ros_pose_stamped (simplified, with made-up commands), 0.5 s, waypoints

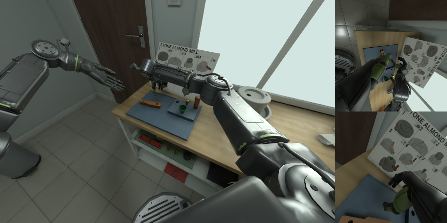R 670 -185 70, 5 3 -100, 67 -74 2, 50, tips 15 14 124, 24 79 125, 6 79 125, -10 40 66, -22 39 59. L 622 -8 262, -9 -100 4, -26 7 96, 30, tips 56 -104 75, 27 -144 97, 4 -154 102, -18 -145 97, -40 -124 85. Base. Camera 100 -29 477, 66 -25 -71, -36 -93 0
right_pose: {position: {x: 0.6699, y: -0.1847, z: 0.0698}, orientation: {x: -0.932, y: -0.361, z: -0.030, w: 0.003}}
right_gripper: {position: 0.0505}
right_thumb: {thumb_x: 0.0148, thumb_y: 0.0139, thumb_z: 0.1244}
right_index: {index_x: 0.0236, index_y: 0.0793, index_z: 0.1255}
right_middle: {middle_x: 0.0063, middle_y: 0.0794, middle_z: 0.1251}
right_ring: {ring_x: -0.0099, ring_y: 0.0405, ring_z: 0.0662}
right_little: {little_x: -0.0217, little_y: 0.0392, little_z: 0.0594}
left_pose: {position: {x: 0.6217, y: -0.0079, z: 0.2619}, orientation: {x: 0.680, y: -0.122, z: 0.066, w: 0.720}}
left_gripper: {position: 0.0298}
left_thumb: {thumb_x: 0.0557, thumb_y: -0.1038, thumb_z: 0.0747}
left_index: {index_x: 0.0266, index_y: -0.1435, index_z: 0.0970}
left_middle: {middle_x: 0.0041, middle_y: -0.1536, middle_z: 0.1021}
left_ring: {ring_x: -0.0177, ring_y: -0.1452, ring_z: 0.0973}
left_little: {little_x: -0.0396, little_y: -0.1237, little_z: 0.0846}
base: {forward: 0.0000, left: 0.0000, turn_left: 0.000}

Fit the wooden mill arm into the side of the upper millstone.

right_pose: {position: {x: 0.6095, y: -0.1307, z: 0.0692}, orientation: {x: -0.896, y: -0.442, z: -0.030, w: 0.004}}
right_gripper: {position: 0.0502}
right_thumb: {thumb_x: 0.0152, thumb_y: 0.0144, thumb_z: 0.1236}
right_index: {index_x: 0.0236, index_y: 0.0794, index_z: 0.1255}
right_middle: {middle_x: 0.0063, middle_y: 0.0796, middle_z: 0.1251}
right_ring: {ring_x: -0.0099, ring_y: 0.0409, ring_z: 0.0659}
right_little: {little_x: -0.0215, little_y: 0.0392, little_z: 0.0592}
left_pose: {position: {x: 0.6214, y: -0.0079, z: 0.2621}, orientation: {x: 0.681, y: -0.122, z: 0.066, w: 0.719}}
left_gripper: {position: 0.0297}
left_thumb: {thumb_x: 0.0558, thumb_y: -0.1036, thumb_z: 0.0743}
left_index: {index_x: 0.0265, index_y: -0.1429, index_z: 0.0971}
left_middle: {middle_x: 0.0040, middle_y: -0.1537, middle_z: 0.1020}
left_ring: {ring_x: -0.0176, ring_y: -0.1452, ring_z: 0.0973}
left_little: {little_x: -0.0398, little_y: -0.1242, little_z: 0.0842}
base: {forward: -0.0001, left: 0.0000, turn_left: 0.000}
